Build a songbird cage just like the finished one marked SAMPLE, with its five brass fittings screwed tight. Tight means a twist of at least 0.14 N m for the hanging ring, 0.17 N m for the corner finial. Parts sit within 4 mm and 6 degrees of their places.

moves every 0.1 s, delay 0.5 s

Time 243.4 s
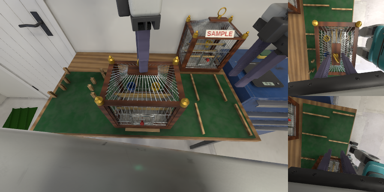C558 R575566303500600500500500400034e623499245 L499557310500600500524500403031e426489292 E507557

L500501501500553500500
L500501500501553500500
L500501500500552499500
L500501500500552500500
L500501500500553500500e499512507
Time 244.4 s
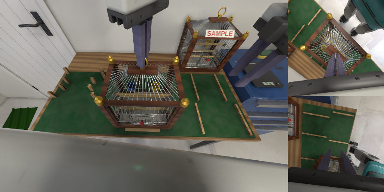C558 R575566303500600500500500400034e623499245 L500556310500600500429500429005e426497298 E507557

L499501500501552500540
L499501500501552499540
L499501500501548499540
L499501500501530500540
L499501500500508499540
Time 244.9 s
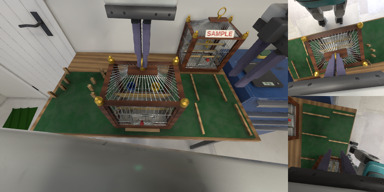C558 R575566303500600500500500400034e623499245 L500557310500600500402500520005e426504301 E507557

L500500500500480499500e497493497
L501500500500458500500
L501499500500449500500
L500500500500448500500
L500500500500448500500e497488494
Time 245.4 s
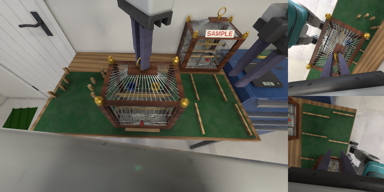C558 R575566303500600500500500400034e623499245 L499557310500600500450500586030e427509303 E507557

L500500500499448499500
L500499500499448499500
L500500500500448500500e498487493
L500500500500448500500
L500500500500448500500
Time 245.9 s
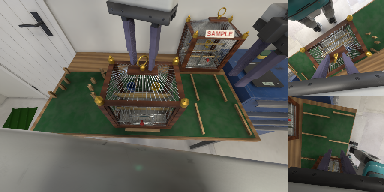C558 R575566303500600500500500400034e623499245 L499557310500600500406500534049e426505301 E507557

L500500500500448500500e499487492
L500500500499448499460
L500500500500448499460
L500500500500448500460e501485491
L500500500499449500500
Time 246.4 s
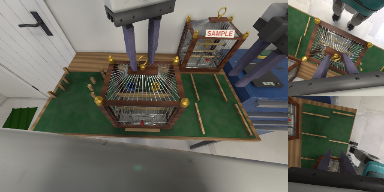C558 R575566303500600500500500400034e623499245 L500557310500600500419500441049e426498298 E507557

L500499500500452500471
L500500501500470500500
L501501501500489500500
L500501501
hold
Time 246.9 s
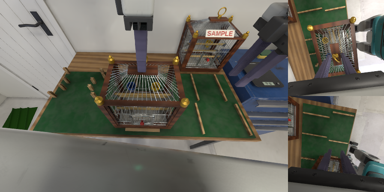C558 R575566303500600500500500400034e623499245 L499557310500600500505500400029e426491294 E507557

hold
hold
L500501501500523500500e499504503
L500501501500544500500
L500501501500552500500
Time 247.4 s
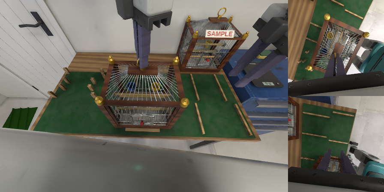C557 R575566303500600500500500400034e623499246 L499557310500600500550500413005e426488292 E507557

L500501501500552500500
L500501500500552500500e499513508
L500501500501553500500
L500501500501553500500
L500501500500552500500e500512507
L500501500501552500500
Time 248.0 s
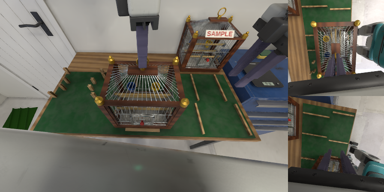C558 R575566303500600500500500400034e623499245 L499557310500600500500500400005e426492294 E507557

L500501500501553500500
L500501500501552500500
L499501500501552500500e499510504
L499501500501552500500
L499501500501552500540
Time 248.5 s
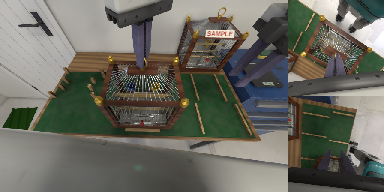C558 R575566303500600500500500400034e623499245 L499557310500600500417500444005e426499298 E507557

L499501500501552499540
L499501500501549499540e499509503
L499501500501531499540
L499501500500507499540
L499501500500480500524
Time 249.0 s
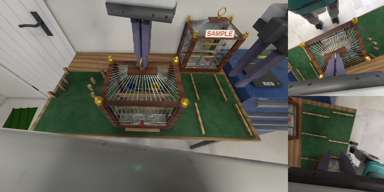C558 R575566303500600500500500400034e623499245 L500557310500600500408500538005e426505301 E507557

L500500500500459500500
L501499500500449500500
L500500500500448500500e498487495
L500500500500448500500
L500500500500448500500
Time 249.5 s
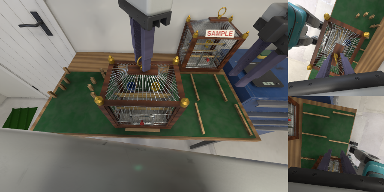C558 R575566303500600500500500400034e623499245 L500557310501600500450501586045e427509303 E507557

L500500500500448499500
L500500500500448499500e498487493
L500500500499448500500
L500499500499448500500
L500499500500448500500e499487492
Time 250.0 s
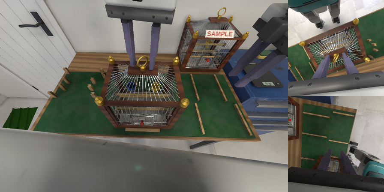C558 R575566303500600500500500400034e623499245 L499557310500600500401500515048e426504301 E507557

L500500500500448499460
L500500500500448499460
L500500500499448500460e501485491
L500500500500448500500
L500500500500452500465
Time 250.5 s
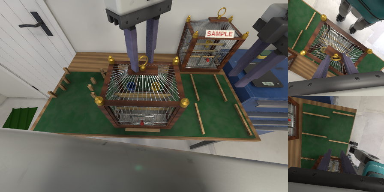C558 R575566303500600500500500400034e623499245 L499557310500600500432500426048e426498298 E507557

L500500500500470500500
L500501501500493500500
L500501501500520500500
L500501501500542500500e498511507
L500501501500552500500
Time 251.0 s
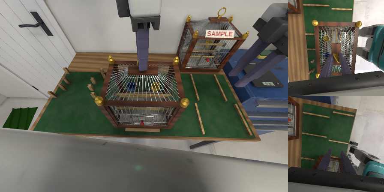C558 R575566303500600500500500400034e623499245 L499557310500600500524500403014e426490293 E507557

L500501501500553500500
L500501500500553500500
L500501500501553500500e499512507
L500501500501553500500
L500502500501553500500
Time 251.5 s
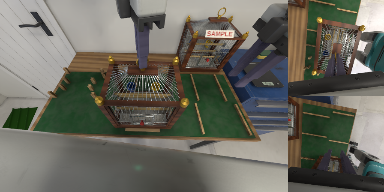C558 R575566303500600500500500400034e623499245 L499557310500600500520500402005e426490293 E507557

L500502500501553500500
L500502500501553500500e500511506
L500502500501553500500
L499502500501553500500
L499502500501552500500
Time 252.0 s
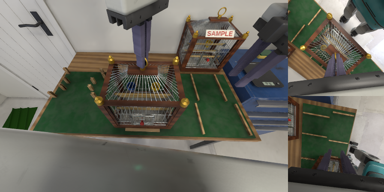C558 R575566303500600500500500400034e623499245 L499557310501600500429500429005e425497298 E507557

L499502500501552499540e500510504
L499502500501553499540
L499502500501550499540
L499502500501531499540
L500500500501507499522
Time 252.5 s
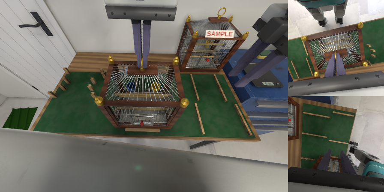C558 R575566303500600500500500400034e623499245 L500557310500600499402500520005e426504301 E507557

L500499500500480500500
L500500500500459500500e498490496
L500500500500450500500
L500500500500448500500
L500500500500448500500e498488494
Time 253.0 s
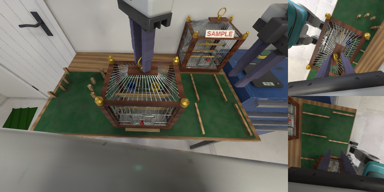C558 R575566303500600500500500400034e623499245 L500557310500600500450500586045e427510303 E507557

L500500500499448500500
L500499500499448499500
L500500500500448499500
L500500500500448500500e499486493
L500500500500448500500
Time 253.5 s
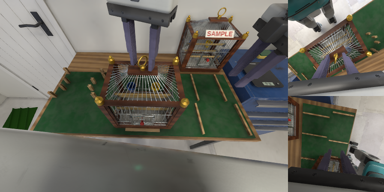C558 R575566303500600500500500400034e623499245 L500557310500600501406500534048e426506302 E507557

L500500500500448500500
L500500500499448499460e500487492
L500500500499448499460
L500499500500448500460
L500500500500448500500
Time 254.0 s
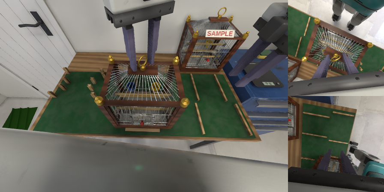C558 R575566303500600500500500400034e623499245 L499557310500600500419500441048e426499298 E507557

L500500500500452500461e502486491
L500500501500470500500
L500501501500489500500
L500501501
hold
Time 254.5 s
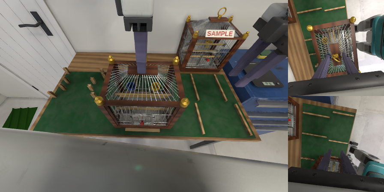C558 R575566303500600500500500400034e623499245 L499557310500600500504500400040e426492294 E507557

hold
hold
L500502501500523500500
L500502501500545500500
L500502501500552500500e498514509
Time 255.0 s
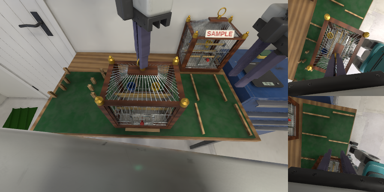C558 R575566303500600500500500400034e623499245 L499557310500600500550500413005e426488292 E507557

L500502501500553500500
L500502500501554500500
L500502500501554500500
L500502500500553500500e500512507
L500502500501553500500
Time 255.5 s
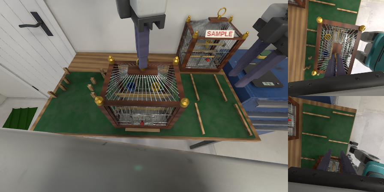C557 R575566303500600500500500400034e623500245 L499557310500600500520500402005e426491294 E507557

L500502500501554500500
L500502500501554500500
L500502500501553500500e500511505
L499502500501553500500
L499502500501554500500
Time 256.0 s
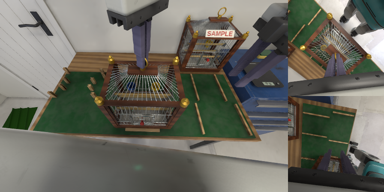C558 R575566303500600500500500400034e623499245 L500557310501600500430500429005e425498298 E507557

L499502500501554499540
L499502500501553499540e500510504
L499502500501550499540
L499502500501532499540
L499502500501509499540
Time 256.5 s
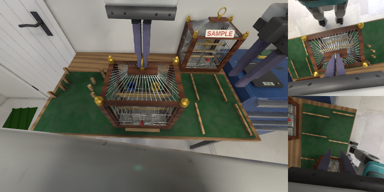C558 R575566303500600500500500400034e623499245 L500557310500600500402500518005e426504301 E507557

L499501501500481499527
L500500500500459499500
L500499500500450500500
L500500500500448500500e498488495
L500500500500448500500
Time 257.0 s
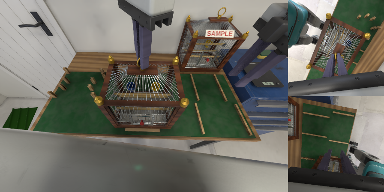C558 R575566303500600500500500400034e623499245 L500557310500600500449500586022e427509303 E507557

L500500500499448500500
L500500500499448499500e498487494
L500500500500448499500
L500499500500448500500
L500500500500448500500
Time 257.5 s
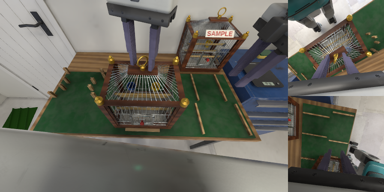C558 R575566303500600500500500400034e623499245 L500557310500600501406500534049e426506302 E507557

L500500500500448500500e499487492
L500500500500448499460
L500499500499448499460
L500500500499448500460e501486491
L500500500500448500500
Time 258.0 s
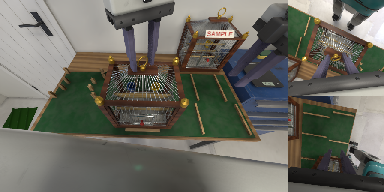C558 R575566303500600500500500400034e623500245 L499558310500600500419500441049e426499299 E507557

L500500500500452500460
L500500500500470500477
L500502501500493500500
L500502501500520500500
L500502501500542500500e498510507
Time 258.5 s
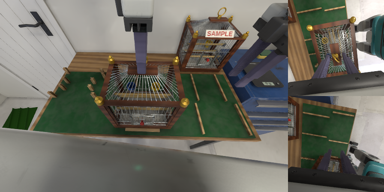C558 R575566303500600500500500400034e623499245 L499557310500600500505500400045e426492294 E507557

L500502501500552500500
L500502501501553500500
L500502500501553500500
L500502500500554500500e499513508
L500503500500554500500
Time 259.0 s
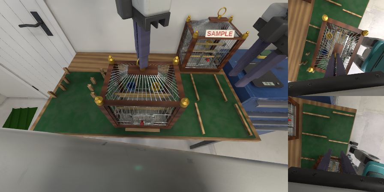C557 R575566303500600500500500400034e623499245 L500557310501600500538500407005e426490293 E507557

L500503500501554500500
L500503500501553500500
L500503500501553500500e500512505
L499503500501554500500
L499503500501554500500
